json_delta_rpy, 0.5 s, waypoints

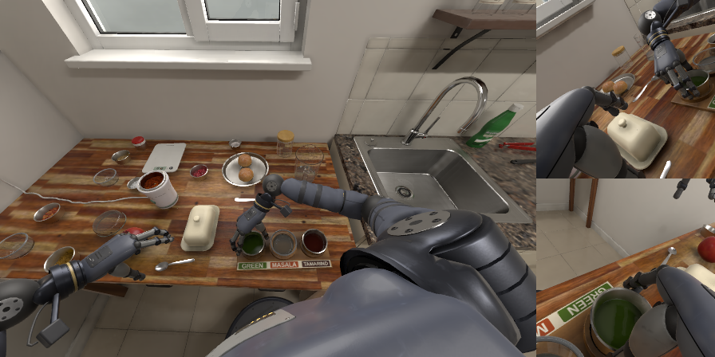R 341 -95 48, -32 11 -94, 1 99 12, 96, tips 15 -10 124, 24 102 126, 7 101 125, -10 40 61, -21 40 55. L 389 159 172, 4 -36 -93, -47 82 -34, 95, tips 15 8 124, 24 -102 125, 6 -102 125, -10 -40 66, -21 -39 60. Base. Head -28 50. Camera 118 -37 669, 56 -31 -77, -48 -88 0

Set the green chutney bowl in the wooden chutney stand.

{"right": {"position": {"x": 11.5, "y": -4.6, "z": 32.8}, "rotation": {"roll": -0.2, "pitch": 0.4, "yaw": -0.2}, "grip": 0.98, "thumb": {"thumb_x": 0.0, "thumb_y": 2.7, "thumb_z": 1.2}, "index": {"index_x": -0.2, "index_y": -0.9, "index_z": 0.0}, "middle": {"middle_x": -0.1, "middle_y": 0.3, "middle_z": 0.0}, "ring": {"ring_x": 0.0, "ring_y": 0.3, "ring_z": 3.5}, "little": {"little_x": 1.0, "little_y": -1.0, "little_z": 3.0}}, "left": {"position": {"x": 0.0, "y": -0.1, "z": 0.0}, "thumb": {"thumb_x": 0.0, "thumb_y": 0.0, "thumb_z": 0.1}, "index": {"index_x": -0.1, "index_y": 0.0, "index_z": 0.0}, "middle": {"middle_x": 0.0, "middle_y": -0.2, "middle_z": 0.0}, "ring": {"ring_x": -0.1, "ring_y": 0.0, "ring_z": -0.1}, "little": {"little_x": -0.4, "little_y": 0.1, "little_z": 0.1}}, "head": {"pan": 0.2, "tilt": 0.0}}
